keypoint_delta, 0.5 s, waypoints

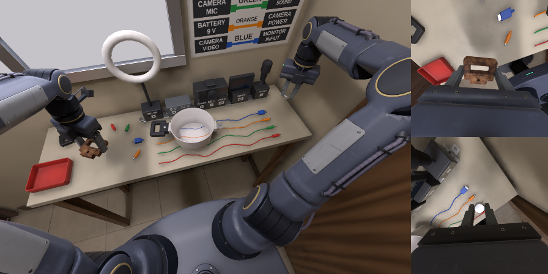R 315 456 504, 0 100 0, 93 0 -38, 23. L -368 482 288, -4 99 -13, 97 0 -25, 71. Camera 1409, 0 83 55, 100 0 0

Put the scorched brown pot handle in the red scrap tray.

R499500500522499491480499508 L324530457507499538524500462
